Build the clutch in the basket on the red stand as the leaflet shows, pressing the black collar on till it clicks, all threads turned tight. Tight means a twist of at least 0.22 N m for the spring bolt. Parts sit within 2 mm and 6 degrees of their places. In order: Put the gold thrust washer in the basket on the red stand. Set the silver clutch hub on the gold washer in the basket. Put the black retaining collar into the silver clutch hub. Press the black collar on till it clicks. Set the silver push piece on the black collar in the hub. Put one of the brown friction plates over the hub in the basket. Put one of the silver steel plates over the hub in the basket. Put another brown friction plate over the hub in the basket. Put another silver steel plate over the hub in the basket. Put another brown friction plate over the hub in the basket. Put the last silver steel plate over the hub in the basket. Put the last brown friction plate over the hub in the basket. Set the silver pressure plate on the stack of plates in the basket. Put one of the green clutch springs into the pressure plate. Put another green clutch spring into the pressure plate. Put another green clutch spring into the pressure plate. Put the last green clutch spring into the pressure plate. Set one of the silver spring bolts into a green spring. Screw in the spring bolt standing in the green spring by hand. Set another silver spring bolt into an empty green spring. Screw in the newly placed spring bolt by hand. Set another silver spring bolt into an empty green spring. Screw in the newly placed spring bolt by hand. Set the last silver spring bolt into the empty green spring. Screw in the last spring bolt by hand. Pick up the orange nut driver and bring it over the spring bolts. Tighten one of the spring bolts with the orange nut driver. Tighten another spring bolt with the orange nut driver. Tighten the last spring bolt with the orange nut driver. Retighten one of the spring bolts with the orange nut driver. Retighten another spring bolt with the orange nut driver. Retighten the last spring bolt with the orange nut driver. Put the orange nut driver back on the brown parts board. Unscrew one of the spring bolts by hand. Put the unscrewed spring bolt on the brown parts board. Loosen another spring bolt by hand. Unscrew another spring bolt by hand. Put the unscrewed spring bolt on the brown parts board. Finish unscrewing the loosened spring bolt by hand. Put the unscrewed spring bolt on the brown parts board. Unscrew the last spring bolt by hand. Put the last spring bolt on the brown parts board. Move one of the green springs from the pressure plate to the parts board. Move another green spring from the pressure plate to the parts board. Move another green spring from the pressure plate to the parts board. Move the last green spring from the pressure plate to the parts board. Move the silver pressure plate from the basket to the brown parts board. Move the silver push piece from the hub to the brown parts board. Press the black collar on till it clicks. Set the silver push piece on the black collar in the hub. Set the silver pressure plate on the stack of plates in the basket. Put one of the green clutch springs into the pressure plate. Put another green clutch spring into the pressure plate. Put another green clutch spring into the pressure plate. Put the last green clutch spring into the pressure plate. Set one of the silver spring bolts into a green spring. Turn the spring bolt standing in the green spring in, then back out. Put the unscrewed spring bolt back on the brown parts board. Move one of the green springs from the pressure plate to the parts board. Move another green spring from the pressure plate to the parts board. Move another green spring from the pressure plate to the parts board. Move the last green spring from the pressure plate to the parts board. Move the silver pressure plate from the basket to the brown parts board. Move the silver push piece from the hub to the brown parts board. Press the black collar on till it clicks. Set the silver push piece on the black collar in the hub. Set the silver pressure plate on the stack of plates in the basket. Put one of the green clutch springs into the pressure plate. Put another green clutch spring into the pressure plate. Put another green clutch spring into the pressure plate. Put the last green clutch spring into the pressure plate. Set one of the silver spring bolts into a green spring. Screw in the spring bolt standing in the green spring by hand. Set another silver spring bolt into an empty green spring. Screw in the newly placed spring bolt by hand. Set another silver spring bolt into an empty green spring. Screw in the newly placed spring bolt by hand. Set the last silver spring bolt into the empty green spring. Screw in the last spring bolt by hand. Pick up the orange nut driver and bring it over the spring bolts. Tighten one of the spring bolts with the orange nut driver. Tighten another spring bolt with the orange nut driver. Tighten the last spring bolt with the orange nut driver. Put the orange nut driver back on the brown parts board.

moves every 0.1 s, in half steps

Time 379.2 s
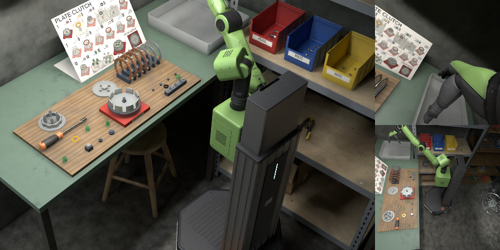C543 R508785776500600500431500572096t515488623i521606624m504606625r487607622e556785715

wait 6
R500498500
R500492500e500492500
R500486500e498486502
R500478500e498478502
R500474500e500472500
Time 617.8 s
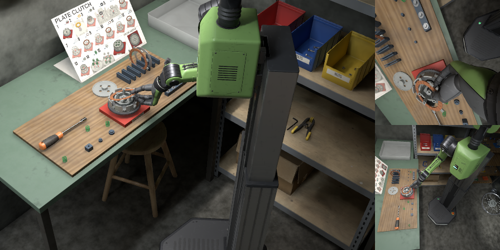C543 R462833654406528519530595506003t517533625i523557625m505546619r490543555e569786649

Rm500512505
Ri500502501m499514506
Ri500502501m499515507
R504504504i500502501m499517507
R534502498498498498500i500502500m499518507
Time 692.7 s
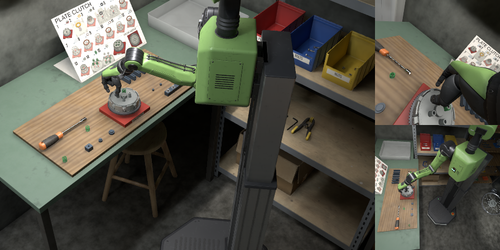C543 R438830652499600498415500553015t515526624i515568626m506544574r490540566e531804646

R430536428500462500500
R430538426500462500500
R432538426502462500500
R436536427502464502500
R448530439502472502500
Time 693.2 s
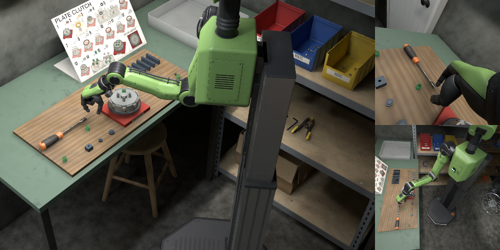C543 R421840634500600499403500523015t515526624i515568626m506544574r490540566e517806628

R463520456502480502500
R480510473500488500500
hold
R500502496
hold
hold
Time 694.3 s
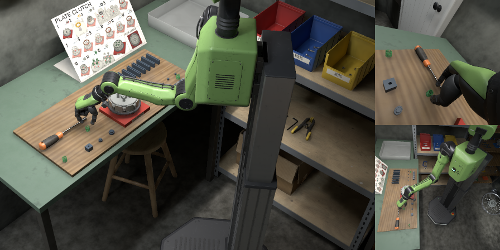C543 R416847628500600500401500514015t515526624i515568626m506544574r490540566e513805622

R500540492
R500530496500498500500
R500516498
R500506500
hold
Rt500505500i500494500
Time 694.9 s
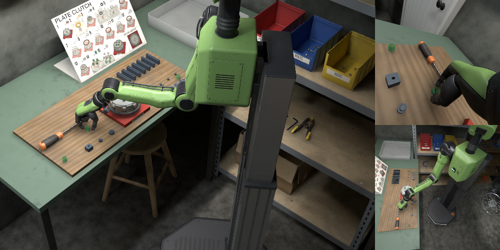C543 R416853627500600500401500512015t515526624i515568626m506544574r490540566e514806621

Rt500506500i500493500
Ri500493499
Rt500505500i501492500
Rt500504500
Rt500501500i500498500
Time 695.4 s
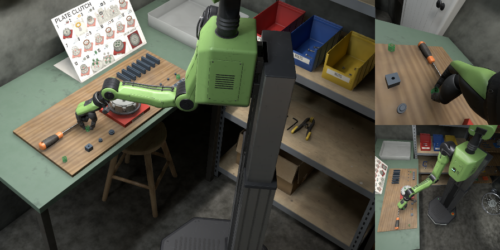C543 R416853627500600500401500512005t515532625i516559627m506544574r490540566e514806621

Rt501505498i501495497m500500499
Rt501508497i501493496m500500497r500500497
R500498500i501493497
R500488500t500509498i501492498m500500497r500500497
R500476500m500500497r500500497
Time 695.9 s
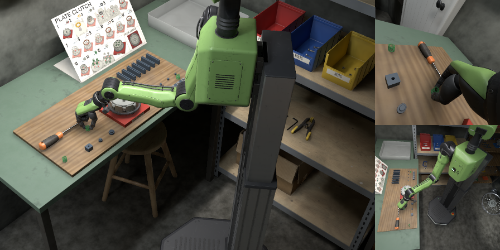C543 R416852627500600500401500512004t515532624i516559625m506544571r490540563e514806621

R504466506500504500500m500500497
R509458516500508500500t501508498m500500497r500500497
R524456537498516500500
R539454556498524500500m500500497r500501498
R552454569498532500500
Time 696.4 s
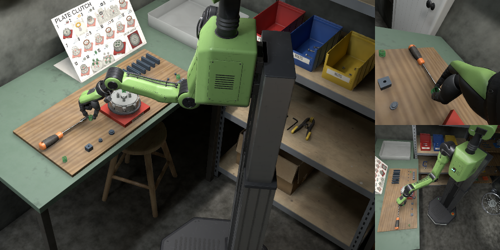C543 R421841634499600499403499523004t515532624i516559626m506544567r490540559e517806627

R558452573498536500500
R564448573498536498500m500500498r499501499
R566448566500536498500
R567452560502534498500
R565462552504530498500
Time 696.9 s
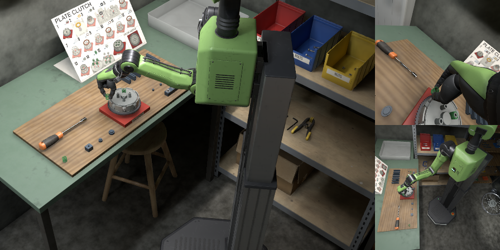C543 R437829651499600498415500552004t515532624i516559626m506544565r489542557e529804643

R550474539504522498500
R534484526502514498500
R517492513502506498500
hold
R500500500
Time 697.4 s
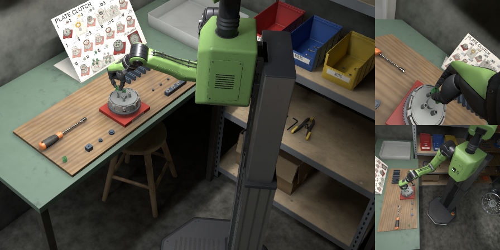C543 R445825657500600500421500561004t515532624i516559626m506544564r489542557e534802650

hold
hold
R500502500502496502500
R500504500504492504500
R502504500504490504500
R502504500506488506500
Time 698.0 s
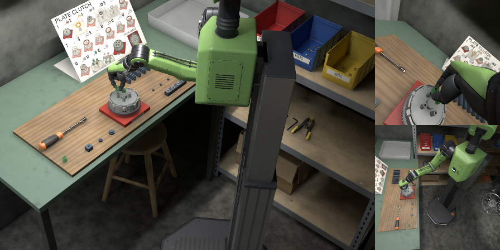C543 R445825657498600502418497558004t515532624i516559626m506544564r489542557e536802651

R502506500506488506500t502508498
R502506498506486506500
R502504498506486506500
R502504498506486506500
R502504498506488506500
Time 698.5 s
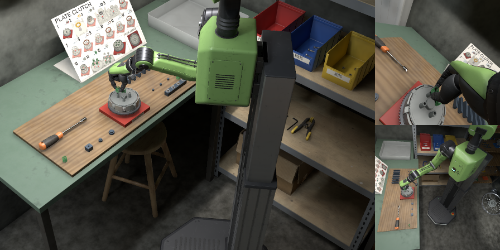C543 R445827657492599507412490547004t515532624i516559626m506544564r489542557e541801652

R502504498506488506500
R502502496506486506500
R504502496506486506500
R504502496506486506500
R504502496506488506500
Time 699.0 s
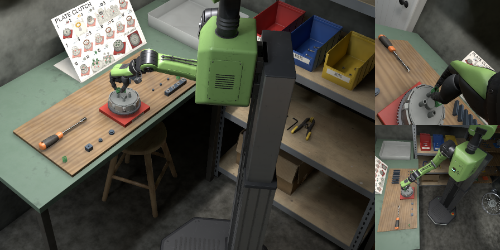C543 R446827656486598512408483536004t515532624i516559626m506544564r489542557e546800653

R504504496504490506500
R502506496504492504500
R500508498502494502500
R498508500
R496506502498502500500
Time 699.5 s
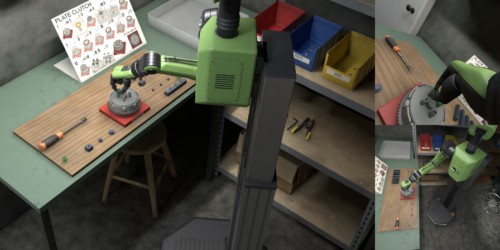C543 R446829656483597514407479529004t515532624i516559626m506544564r489542557e549800653

R496502502498504498500
R498500502498506498500
R498500500498506498500
R498500500498506498500
R498500500498506498500
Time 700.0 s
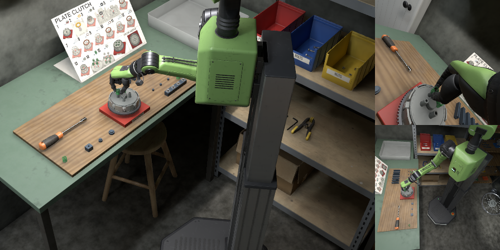C543 R445829656485598512408482534004t515532624i516559626m506544564r489542557e547800653

R498500502496506498500
R498500502496508496500
R498500502496508494500
R498500500496510494500
R498500500494512494500
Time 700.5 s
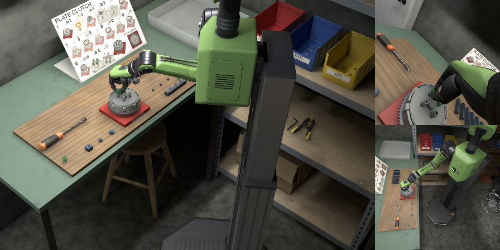C543 R445829657489599510410486540004t515532624i516559626m506544564r489542557e544801652

R498500502494512494500
R498500502494512494500
R498502500494512494500
R498502500494510494500
R498504500496510492500
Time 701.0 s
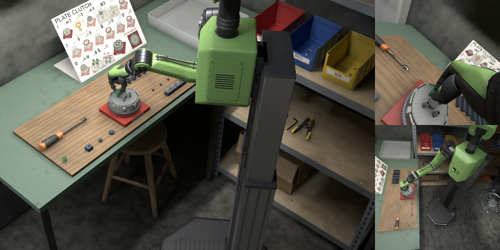C543 R445830657495600505414493550004t515532624i516559626m506544564r489542557e540802650

R498504500496510492500
R500504500496510494500
R500508502498506496500
R500512500
R500510500500500500500
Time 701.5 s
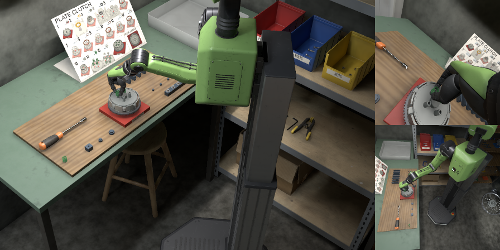C543 R445832657500600501417499556004t515532624i516559626m506544564r489542557e537803649

hold
hold
R500502500
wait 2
Rt500504499i501496499
Rt500499500i500499500
Rt500498500i500501500
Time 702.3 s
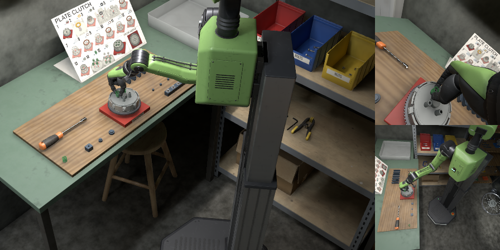C543 R445832657499600501417499556004t515532624i516560626m506544564r489542557e537803649

Rt500497500i499502500
Rt500495500i499504499
Rt500493500i499507499m500500502r500499502
Rt500493500i500505499r500499505
Rt500493501i500503500m500499507r501499506
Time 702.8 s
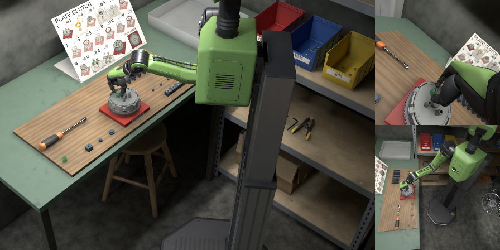C543 R445832657499600501417499556013t515528624i515566625m506544566r489541560e537803649

R500496500r501499505
R500490500m500501504r500499504
R500476500500504500500m500500502
R500462498500506500500i500499500m500500502
R500462500500506500500t500502500m500500502
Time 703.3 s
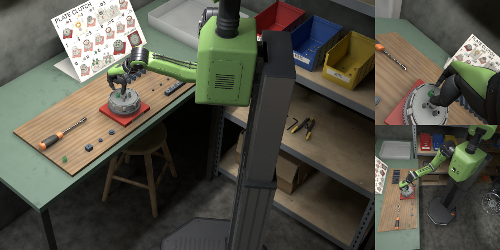C543 R445828657499600501418499557017t515523625i515567625m507543572r490540566e536802650

R500470500500504500500t500504500m500500502
R500482500500504500500
R500492500
R500498500
hold
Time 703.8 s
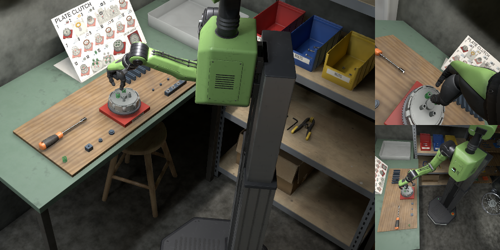C543 R445823657499600501420499560013t515527625i515567625m507543574r490540566e534802651

hold
B500500505
B500500516
B500500534
R498500498 B500500550
R498500496 B500500562
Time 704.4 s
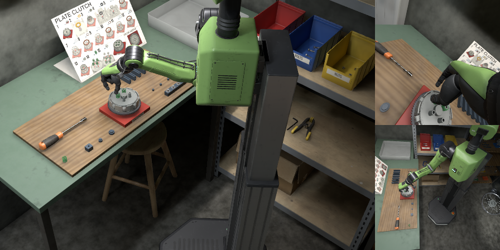C543 R438823648499600501415499553013t515527625i515567625m507543574r490540566e527802649

R498500496500498500500 B500500569
B500500571
B500500566
B500500557
B500500545
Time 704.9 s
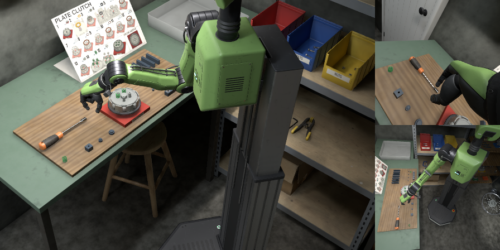C543 R424823619499600501405499531013t515527625i515567625m507543574r490540566e510802641

R500500502 B500500528
B500500511
R502500504500502500500
hold
hold
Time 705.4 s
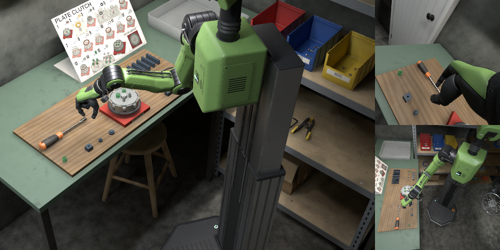C543 R422823613499600501404499527013t515527625i515567625m507543574r490540566e507802639

hold
R491506490500496500500t500499500i500501500
R481514481500492500500
R464528462498484498500
R451538445498478498500
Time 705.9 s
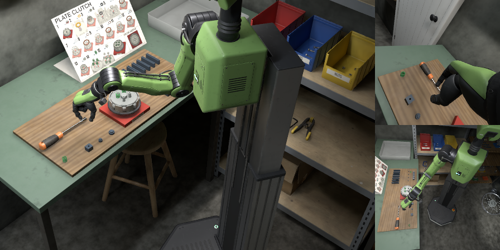C543 R418826610500600500402499521014t515526625i515567625m507543574r490540566e505803635

R442548431498472500500
R440550427500470500500
R444548427500472500500
R450542433500476500500
R463532448500482502500
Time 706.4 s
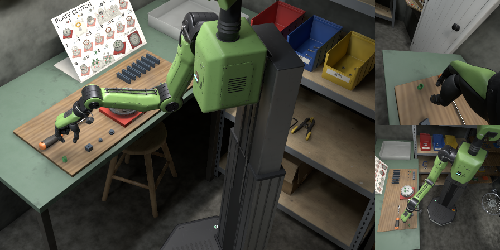C543 R404839592501600500400501497014t515526625i515568625m507543574r490540566e496805616

R476520465500488502500
R491510482
hold
hold
R500500500
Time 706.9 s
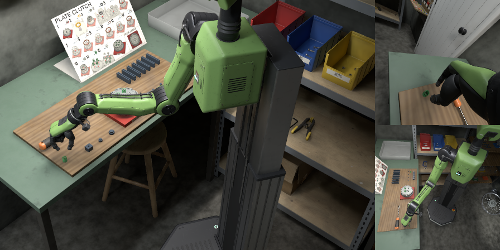C543 R401841587500600500400500492014t515526625i515568625m507543574r490540566e494804613

hold
hold
hold
R500512496500498500500
R498526492500496500500
R499540488500494500500
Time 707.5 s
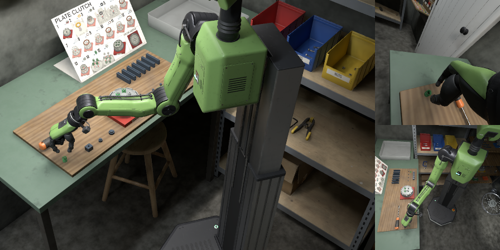C543 R400845586500600500400500490014t515526625i515568625m507543574r490540566e494804612

R499544488500494500500
R502542492
R500530498
R500516500
hold
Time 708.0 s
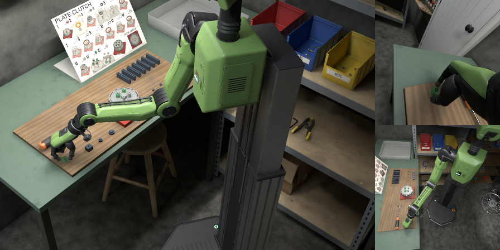C543 R400853585500600500401500488014t515526625i515568625m507543574r490540566e494804611

R500500500
Rt500506500i500496500
Ri500495500
Rt500506500i500495500
Rt500506500i500495500
Rt500505500i501495500
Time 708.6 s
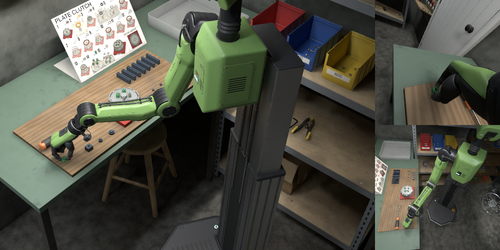C543 R400853585500600500401500488005t515533625i515562626m507543574r490540566e494804611

Rt500501500i500496500
Rt500505498i500495498
Rt501508497i501492497m500500497r500500497
R500498500t501509497i501494497
R500490500t500509498i501492498m500500497
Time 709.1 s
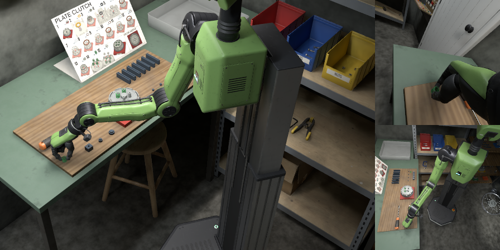C543 R400853585500600500401500488003t515534624i515561625m507543572r490540563e494804611

R500480500m500500497r500500497
R500470500m500500497
R500462500500500502500m500500497r500500497
R500452500500500504500
R500446500498500506500m500500497r500501498
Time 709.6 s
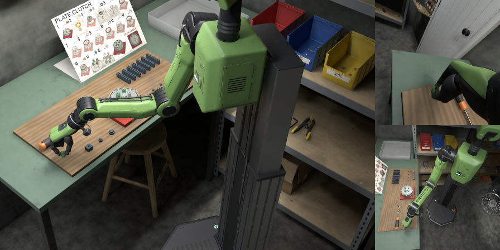C543 R400844585499600500401499488003t515534625i515561626m507544568r490540560e494804611

R500438498499500510500
R502436498499498510500
R504448500500498508500m500501498r500501499
R504466500500498506500
R502484500
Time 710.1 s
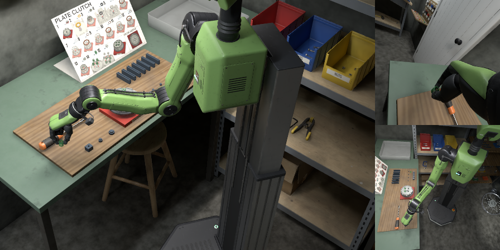C543 R400831585491600500401491487003t515534625i515561626m507545565r490542558e495805613

hold
hold
hold
B500500497
B500500488
B500500475
